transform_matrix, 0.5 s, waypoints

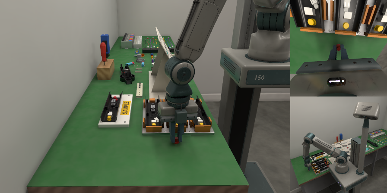R 355 -380 20, 0 0 -100, -19 98 0, 12. Base. Camera 995 -457 446, -91 -3 -40, -2 100 -1
matrix: -0.982 -0.190 0.002 0.355 -0.190 0.982 0.000 -0.380 -0.002 0.000 -1.000 0.020; gripper: 0.012
base: 0.000 0.000 0.000

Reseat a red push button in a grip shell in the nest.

matrix: -0.984 -0.180 0.004 0.334 -0.180 0.984 -0.002 -0.386 -0.003 -0.003 -1.000 0.067; gripper: 0.000
